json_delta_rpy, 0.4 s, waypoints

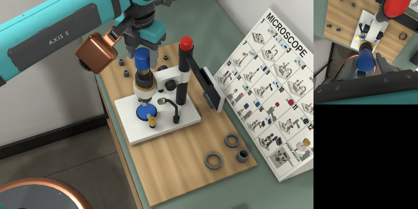R 527 267 285, 1 0 -100, 76 -65 0, 56. Camera 488 -284 864, 8 57 -82, 99 -14 -1

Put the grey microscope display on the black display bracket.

{"arm": {"position": {"x": 6.0, "y": 1.1, "z": 31.8}, "rotation": {"roll": -0.1, "pitch": 0.1, "yaw": 3.5}}}
